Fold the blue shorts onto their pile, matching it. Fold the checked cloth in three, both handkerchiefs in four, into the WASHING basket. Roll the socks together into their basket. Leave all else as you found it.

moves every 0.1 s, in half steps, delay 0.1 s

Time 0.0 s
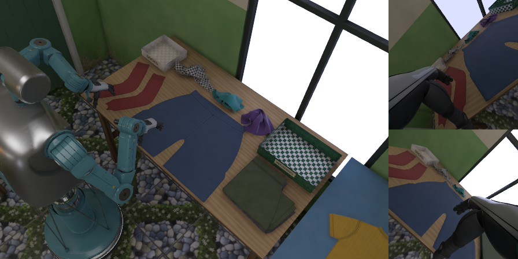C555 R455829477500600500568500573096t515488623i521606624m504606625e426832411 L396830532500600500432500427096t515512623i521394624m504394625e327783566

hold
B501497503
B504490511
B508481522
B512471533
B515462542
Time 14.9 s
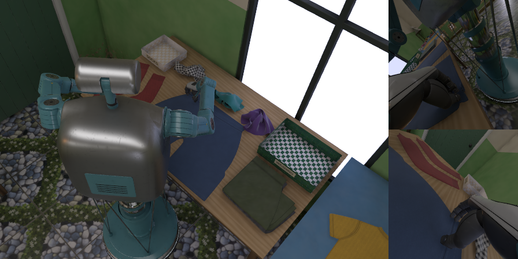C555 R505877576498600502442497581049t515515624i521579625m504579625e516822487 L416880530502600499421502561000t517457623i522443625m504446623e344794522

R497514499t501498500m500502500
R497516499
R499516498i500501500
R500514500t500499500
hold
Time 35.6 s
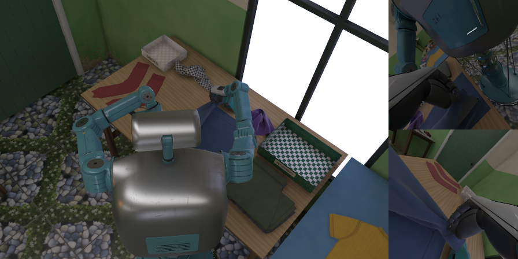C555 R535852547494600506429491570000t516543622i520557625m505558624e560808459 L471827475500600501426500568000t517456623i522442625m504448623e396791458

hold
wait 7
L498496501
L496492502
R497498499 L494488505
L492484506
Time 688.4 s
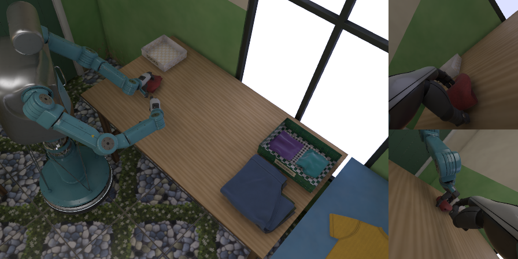C555 R455866546497590544494456590000t533578594i529610622m506540564e408820460 L444877598514594532463535414077t515499624i521407625m504408625e366823598

L501504502t500495500i500503500
L502506504t501489501i500507501m500504500
L500506504500500500500t501482500i500511501m500506500e505492506
L501506506t501483500i500511500m500506500e506490508
Lt501484498i500511499m500507499
L502502504t500491498i500508498m500507499
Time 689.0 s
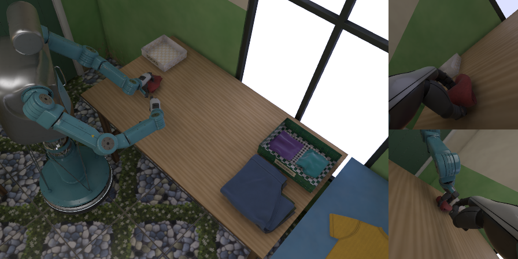C555 R455867546497590544494456590000t533578594i529610622m506540564e408820460 L444878599514594532463535414049t516481625i521420626m504415625e367822599

L502500504498500501500t500499499i500503499m500504499
L502500504t499507500i500498500m500502500
L502502504t499513501i500493501m500498501
L502502504t499509501i500496501m500500501
L502500504m500500501
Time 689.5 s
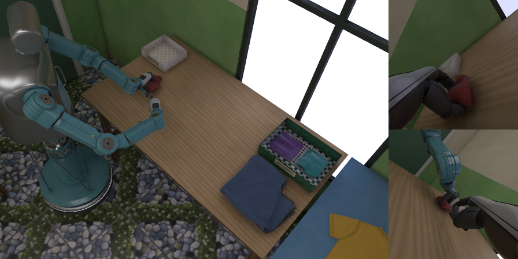C555 R455866546497590544494456590000t533578594i529610622m506540564e408820460 L444878600513594531463534414047t515482624i521422625m505419625e367822599

L502500504498500501500t500501501i500502500m500503500
L502502504496500502500
L502502504496500502500t500498500i500503500m500503500
L503500505495500503500t501495500i500503500m500501500
L503500507493500503500t501487498i500508499m500503499
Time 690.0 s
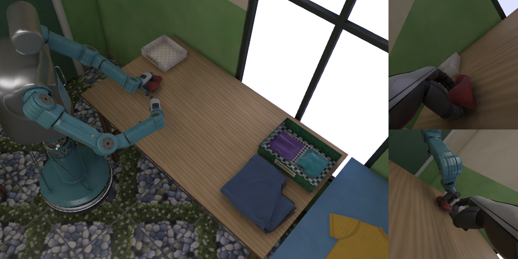C555 R455866546497590544494456590000t533578594i529610622m506540564e408820460 L445878601513595528462531413049t515485625i521422626m505422625e367821600

L503498507493500503500t502479496i500513498m500507499
L503498505495500503500t501479495i500514497m500508498
L502496504495500503500t501484496i499511498m500508499
L502496504493500503500t501490497i499508498m500507499
L503496505493500503500t500494499i500506499
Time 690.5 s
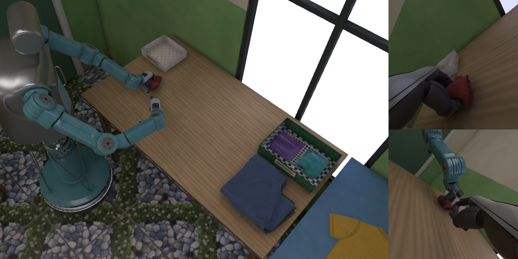C555 R455866546497590544494456590000t533578594i529610622m506540564e408820460 L445877602510597523462525411018t516465621i521434624m505430624e368820603

L503498505493500503500t500493499i500507499m500504500
L503498505495500503500m500504500
L503496505496500502500t501491498i500508499m500505500
L502496504i500509498
L502496504502500499500t500489497i500510498m500505499
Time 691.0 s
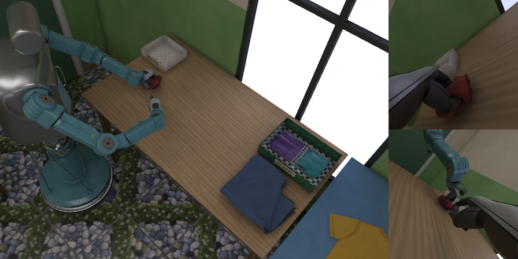C555 R455866546497590544494456590000t533578594i529610622m506540564e408820460 L446877603508598518461519410015t517465622i521436625m505434625e368820604

L502496504t500488496i499511497m500506498
L500496504504500498500t500485495i499512496m500506498
L500496504504500498500m500506498
L501496502504500498500
L503496501504500498500
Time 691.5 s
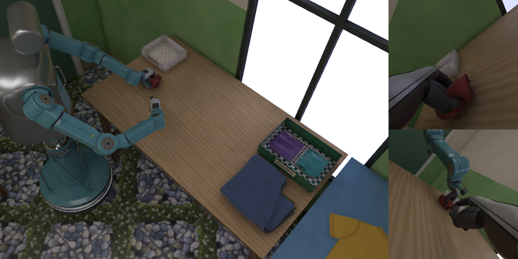C555 R455866546497590544494456590000t533578594i529610622m506540564e408820460 L446875604509598520461522410013t517465623i520437625m504436624e368820605

L501496502
L501496502502500499500
L501496502502500499500
L500496500
L500496500
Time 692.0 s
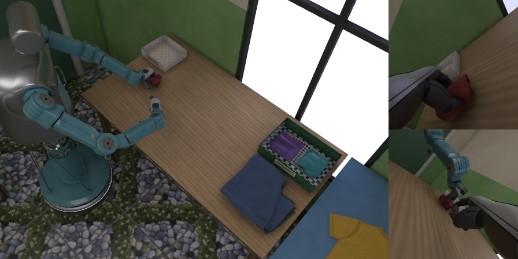C555 R455866546497590544494456590000t533578594i529610622m506540564e408820460 L447874605510597522462524411013t517465623i520437625m504437624e368819604

hold
hold
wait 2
L500498500
hold
hold
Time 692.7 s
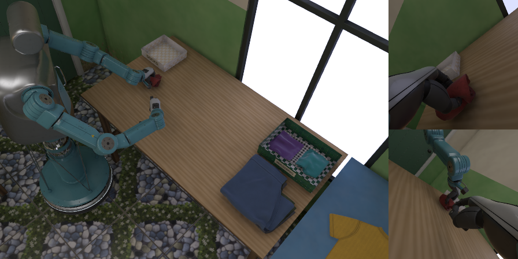C555 R455866546497590544494456590000t533578594i529610622m506540564e408820460 L447874605510597522462524411013t517465623i520437625m504437624e368819605

hold
R497496493500502500500 L500490500498500501500
R495488485502504499500 L501480502496502502500
R491480476502506499500 L503468505493502503500
R488474470502508499500 L504460509491502504500
R487468462503508501500 L505450511489502505500
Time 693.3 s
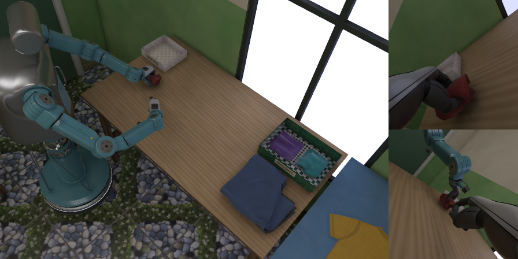C555 R454863542499590544497456590000t533578594i529610622m506540564e406819452 L447869605508598518460520410013t517465623i520437625m504437624e368817608

R485462458503510501500 L504448514489504505500e506476532
R483456453504512500500 L504444518489506505500
R479450450504514500500e474468424 L504440522489506505500
R478446448504516500500e474460424 L505438524491508504500
R478444448506516499500 L504440527492508506500i500512497
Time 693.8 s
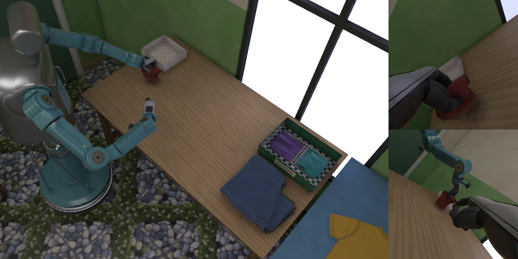C555 R450852530504588547507453588000t533578594i529610622m506540564e400812433 L448854610505600508456509411013t517465623i520437624m504437624e369811617

R477446449506516499500 L504444533492510506500t500484495
R476450452506516499500 L503446536493512503500
R475454454506516499500 L502450539495514503500i500512496m500506499
R475458456504514500500 L502454543496514502500t500483494i500513496
R476464458504514500500 L503458545496514502500
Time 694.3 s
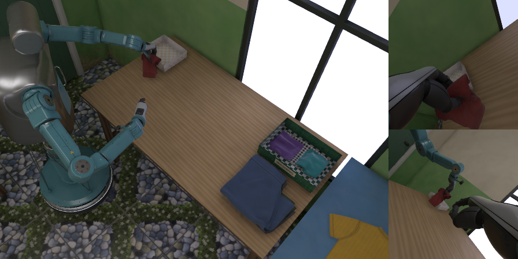C555 R444838517513586550520448583000t533578594i529610622m506540564e390800416 L449840619501600502446502416013t517465623i521438625m504437625e367805626

R479470464504512500500 L500464544496514502500t500482494m500506498
R482476471504510500500 L500472538498512501500
R486484480504508500500 L500480529498508501500i499513496
R493492490502504499500 L500490515i499514495m500506497
R498498496 Lt499481493
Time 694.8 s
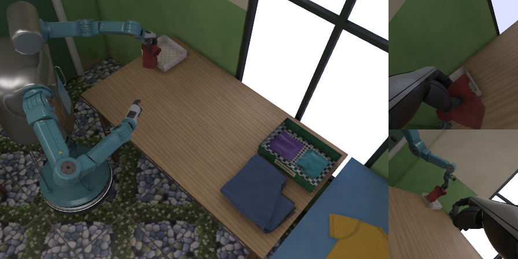C555 R439831509518584552528445579000t533578594i529610622m506540564e384790409 L449832628500600499438500421013t519465624i521438625m504438625e365801632

hold
Lm501506498
hold
hold
hold
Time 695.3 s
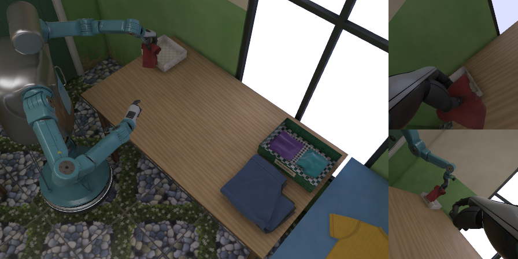C555 R439831509518584551528445579000t533578594i529610622m506540564e384789409 L449832628500600499438500421012t519466624i521438625m504439625e365801632

hold
hold
hold
hold
hold
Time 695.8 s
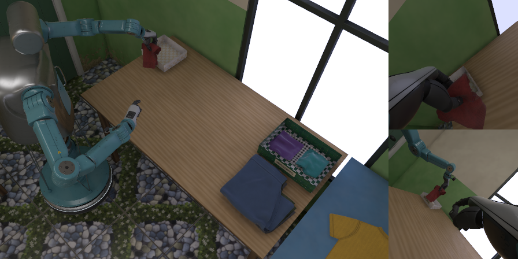C555 R439831509518584551528445579000t533578594i529610622m506540564e384789409 L449832628500600499438500421012t519466624i521438625m504439625e365801632

hold
hold
hold
hold
hold
